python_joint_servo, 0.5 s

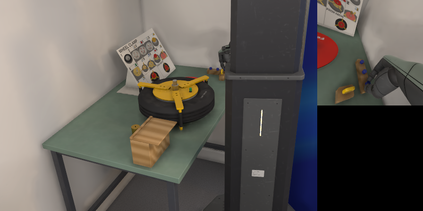R joints -8 27 56 19 -50 -33, 721 159 786, 0 0 -100, 84 55 0, 1, tips 19 42 148, 21 71 150, 8 54 76, -13 51 68. Torso joints 723. Base. Camera -1329 93 1647, 86 21 -47, 19 -98 -8
arm.servo_j([-0.137, 0.475, 0.974, 0.340, -0.880, -0.581])
arm.gripper.move(0.001)
arm.move_thumb(0.019, 0.042, 0.148)
arm.move_index(0.021, 0.071, 0.150)
arm.move_middle(0.008, 0.054, 0.076)
arm.move_ring(-0.013, 0.051, 0.068)
torso.move(0.723)
base.move(0.000, 0.000, 0.000)

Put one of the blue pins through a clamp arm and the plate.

arm.servo_j([-0.138, 0.462, 1.055, 0.322, -0.944, -0.553])
arm.gripper.move(0.000)
arm.move_thumb(0.021, 0.055, 0.145)
arm.move_index(0.023, 0.059, 0.147)
arm.move_middle(0.008, 0.054, 0.075)
